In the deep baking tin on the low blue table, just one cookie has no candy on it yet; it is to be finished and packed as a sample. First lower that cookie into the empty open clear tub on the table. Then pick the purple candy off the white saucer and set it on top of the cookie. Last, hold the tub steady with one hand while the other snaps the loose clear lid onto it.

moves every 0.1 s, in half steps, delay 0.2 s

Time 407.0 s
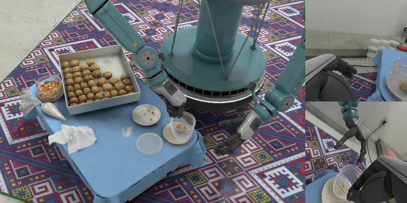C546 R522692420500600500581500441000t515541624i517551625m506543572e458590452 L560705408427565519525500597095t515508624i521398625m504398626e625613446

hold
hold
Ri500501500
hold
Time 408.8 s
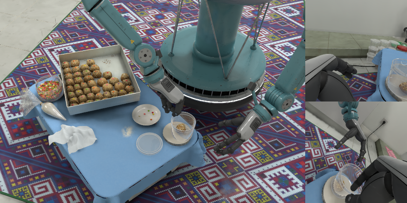C546 R519690422500600500581500441002t515534624i516559625m506543575e455588454 L561705408427565519525500597095t515508624i521398625m504398626e625613446

hold
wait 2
R501502502
hold
hold
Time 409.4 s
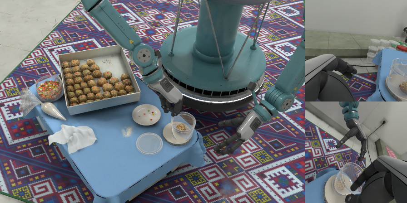C546 R519691422500600500581500441002t515534624i516559625m506543575e455589454 L560705408427565519525500597095t515508624i521398625m504398626e625613446

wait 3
R499498498
R497494500
R496488501
R494484502
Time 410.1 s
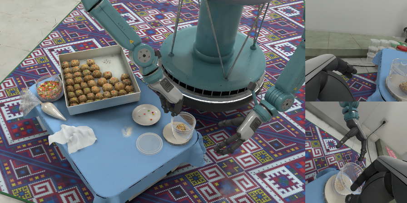C546 R519690422500600500581500441002t515534624i516559625m506543575e455588454 L560705408427565519525500597095t515508624i521398625m504398626e625613446

R490482503
R486484505
R480488507
R475494511
